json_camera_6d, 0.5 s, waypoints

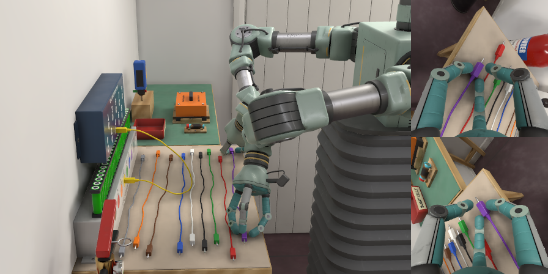R 84 33 1587, -20 46 87, 23 88 -41, 26, tips 0 -20 147, 18 11 146, -18 10 146. L 90 212 1134, -20 93 -32, -24 -36 -90, 26, tips 0 20 147, 18 -11 147, -19 -11 147. Base. Camera 635, 0 -93 -37
{"right": {"position": [0.084, 0.033, 1.587], "rotation": [0.952, -0.119, 0.282, 0.232, 0.881, -0.412], "gripper": 0.026, "thumb": [0.000, -0.020, 0.147], "index": [0.018, 0.011, 0.146], "middle": [-0.018, 0.010, 0.146]}, "left": {"position": [0.090, 0.212, 1.134], "rotation": [0.951, 0.108, -0.290, -0.235, -0.359, -0.903], "gripper": 0.026, "thumb": [0.000, 0.020, 0.147], "index": [0.018, -0.011, 0.147], "middle": [-0.019, -0.011, 0.147]}, "base": [0.000, 0.000, 0.000]}

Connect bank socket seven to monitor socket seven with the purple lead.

{"right": {"position": [0.085, 0.036, 1.591], "rotation": [0.954, -0.118, 0.277, 0.229, 0.881, -0.413], "gripper": 0.003, "thumb": [0.000, -0.009, 0.144], "index": [0.006, 0.004, 0.142], "middle": [-0.006, 0.004, 0.142]}, "left": {"position": [0.090, 0.219, 1.131], "rotation": [0.952, 0.107, -0.285, -0.231, -0.359, -0.904], "gripper": 0.000, "thumb": [0.000, 0.007, 0.143], "index": [0.004, -0.002, 0.141], "middle": [-0.005, -0.003, 0.141]}, "base": [0.000, 0.000, 0.000]}
